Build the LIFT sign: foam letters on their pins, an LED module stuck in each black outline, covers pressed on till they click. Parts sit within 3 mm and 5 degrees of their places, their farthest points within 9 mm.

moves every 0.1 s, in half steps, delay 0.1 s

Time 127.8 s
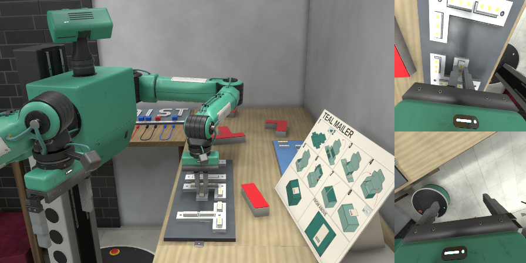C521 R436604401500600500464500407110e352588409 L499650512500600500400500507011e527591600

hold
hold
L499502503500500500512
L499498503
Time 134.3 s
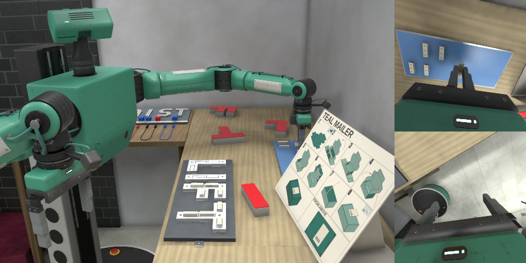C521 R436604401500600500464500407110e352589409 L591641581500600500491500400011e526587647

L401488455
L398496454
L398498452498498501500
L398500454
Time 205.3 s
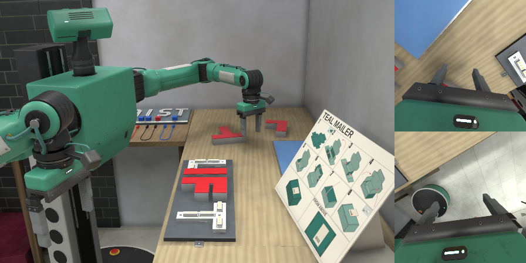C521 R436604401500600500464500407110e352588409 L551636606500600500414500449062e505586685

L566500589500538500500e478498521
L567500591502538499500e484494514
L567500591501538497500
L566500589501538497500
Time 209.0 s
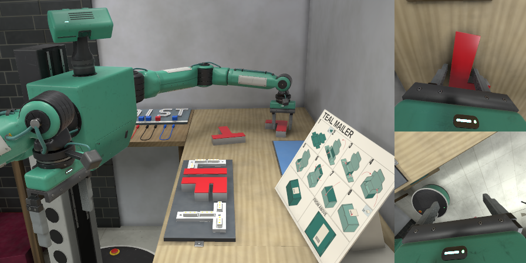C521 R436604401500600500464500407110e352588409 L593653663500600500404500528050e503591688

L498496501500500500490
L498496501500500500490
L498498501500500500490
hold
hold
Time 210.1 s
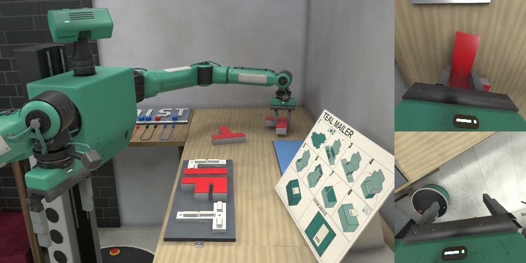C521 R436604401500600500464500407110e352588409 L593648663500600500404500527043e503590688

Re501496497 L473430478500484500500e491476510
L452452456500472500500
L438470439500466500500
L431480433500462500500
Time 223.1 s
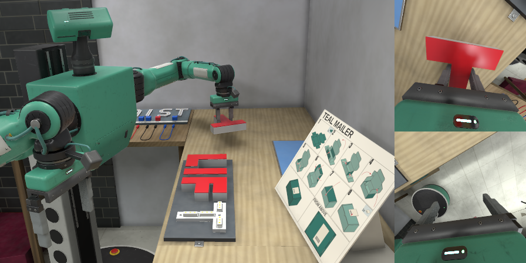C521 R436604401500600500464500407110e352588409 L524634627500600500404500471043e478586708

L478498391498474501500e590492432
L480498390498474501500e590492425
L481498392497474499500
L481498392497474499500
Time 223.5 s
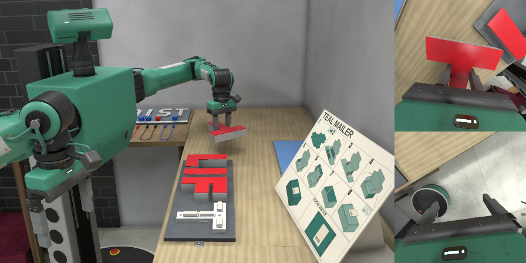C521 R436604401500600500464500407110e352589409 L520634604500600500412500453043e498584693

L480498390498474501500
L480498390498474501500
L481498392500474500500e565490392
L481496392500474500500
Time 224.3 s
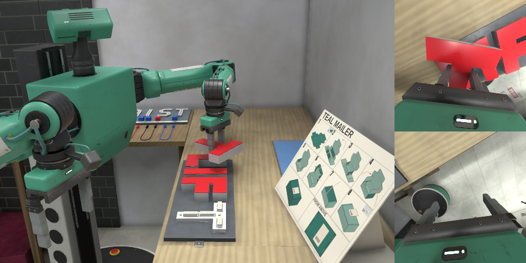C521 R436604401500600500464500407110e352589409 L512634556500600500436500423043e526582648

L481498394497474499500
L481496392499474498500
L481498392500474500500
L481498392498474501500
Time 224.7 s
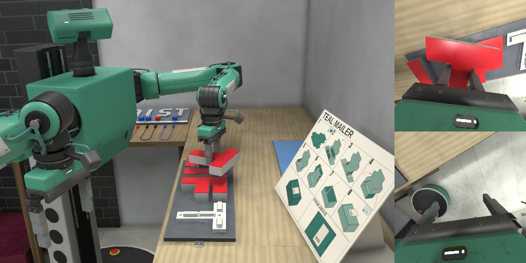C521 R436604401500600500464500407110e352589409 L508633533500600501452501412043e529581623

L481498394497474499500e488498390
L481498394497474499500e482492396
L481498394497474499500
L481502394497474499500
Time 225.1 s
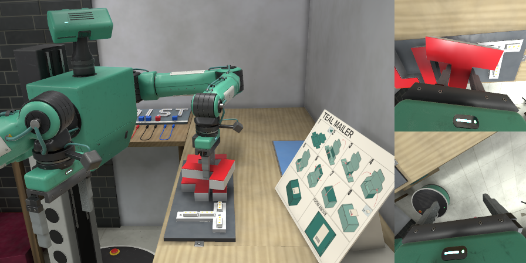C521 R436604401500600500464500407110e352589409 L504634509500600501471500404043e527580599

L483508400497476499500
L484516408498478501500
L488526432500484500500
L493534458499490498500
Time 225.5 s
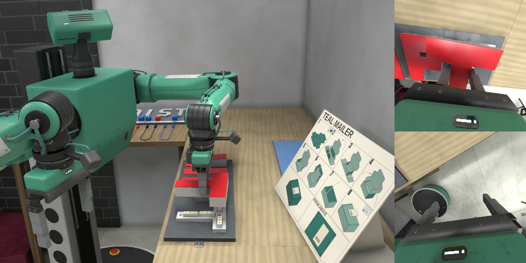C521 R436604401500600500464500407110e352589409 L500636487500600500488500401043e520581578

L500530481e490514478
L501522496e495508493
L499512503
hold
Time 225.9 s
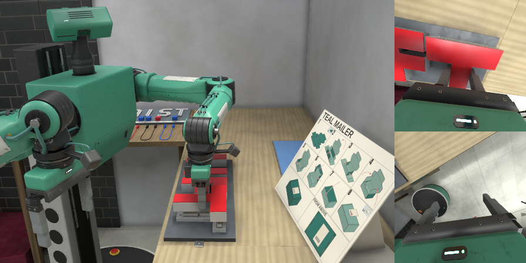C521 R436604401500600500464500407110e352588409 L500642481500600500493500400043e517584572

L501494502
hold
hold
hold
hold
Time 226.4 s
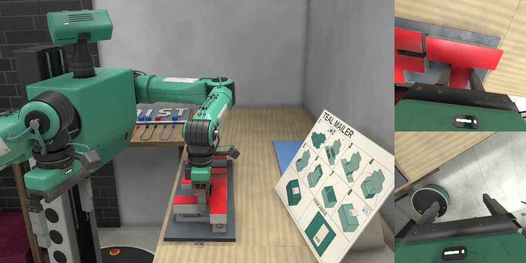C521 R436604401500600500464500407110e352589409 L500643481500600500493500400043e517585572

hold
L499496504
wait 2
L497498503
hold
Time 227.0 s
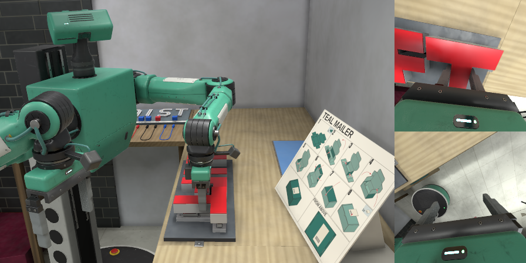C521 R436604401500600500464500407110e352589409 L500643481500600500493500400043e517585572

L499498503
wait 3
L501504502
L501512504
L501518504
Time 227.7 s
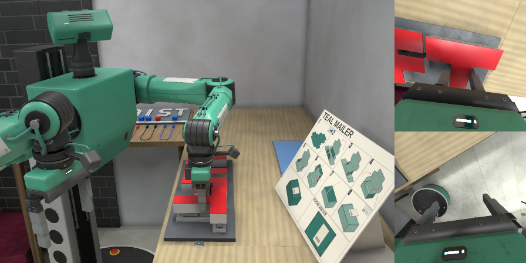C521 R436604401500600500464500407110e352589409 L500643481500600500493500400043e517585572

L501518502
L501518502
L499518503
L499516503
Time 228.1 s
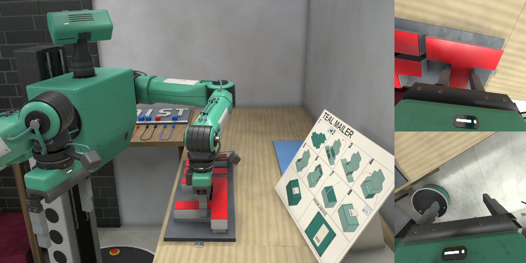C521 R436604401500600500464500407110e352589409 L500648481500600500493500400043e517588572

L499512503
hold
hold
hold
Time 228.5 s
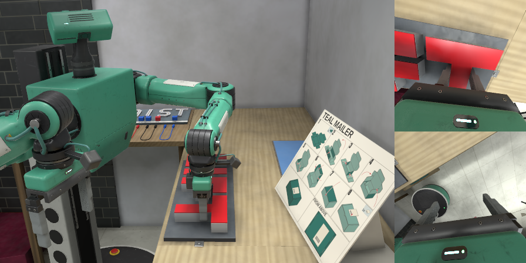C521 R436604401500600500464500407110e352589409 L500650481500600500493500400043e517589572

L501506502
L501510502
L501512502
L501516502
L499520503
L499524503
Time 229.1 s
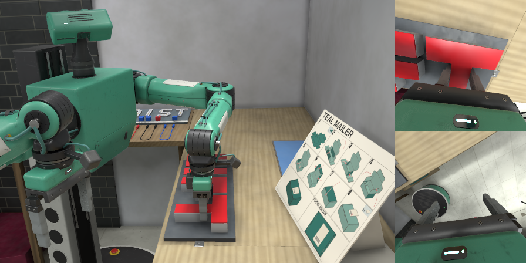C521 R435604401500600500464500407110e352589409 L500650481500600500493500400043e517589572

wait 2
L501514502
L501506502500500500511
L501502502
L501500502
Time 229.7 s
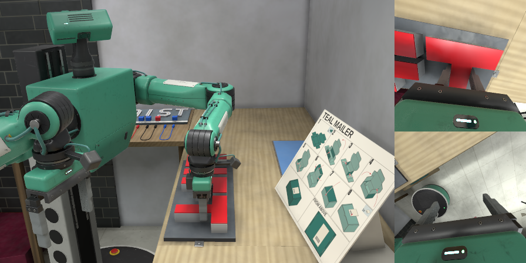C521 R436604401500600500464500407110e353589409 L500650481500600500493500400043e517590572

hold
hold
hold
hold
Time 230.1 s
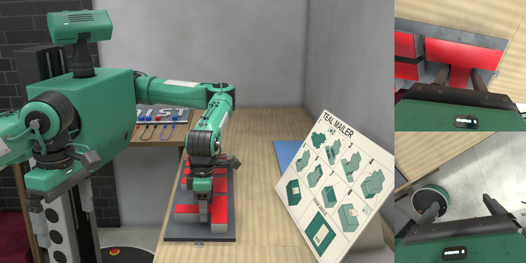C521 R436604401500600500464500407110e353589409 L500651481500600500493500400054e517590572

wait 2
L499484503
L499464503
L499436503e497462499
L499416503e497450497
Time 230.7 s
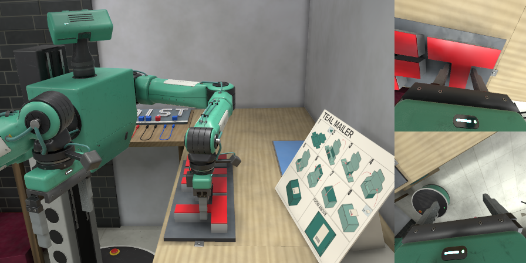C521 R436604401500600500464500407110e352589409 L500647481500600500493500400054e517588572

L499404503
L499404503
L498422505
L499436503
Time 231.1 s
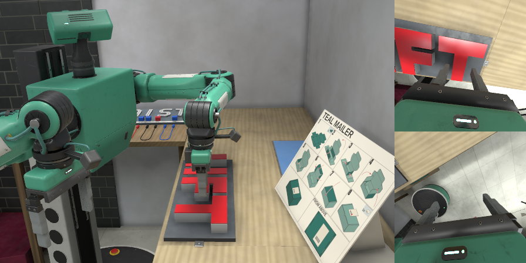C521 R436604401500600500464500407110e352589409 L500629481500600500493500400054e517578573

L499456503
L499474503
L499486503
hold
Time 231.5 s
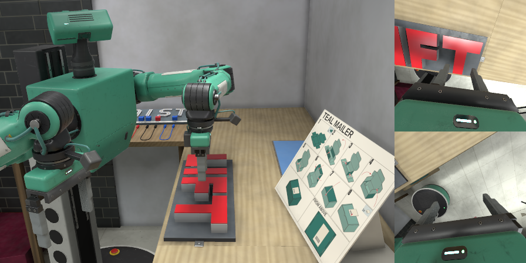C521 R436604401500600500464500407110e352589409 L500619481500600500493500400054e516573572

hold
hold
hold
hold
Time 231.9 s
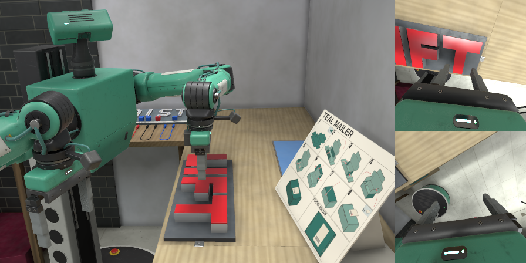C521 R436604401500600500464500407110e352589409 L500618481500600500493500400054e516573572

hold
hold
hold
hold
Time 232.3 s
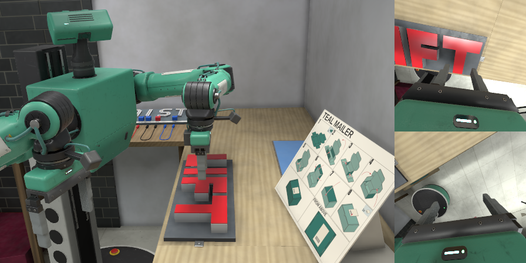C521 R436604401500600500464500407110e352589409 L500618481500600500493500400054e516573572

done
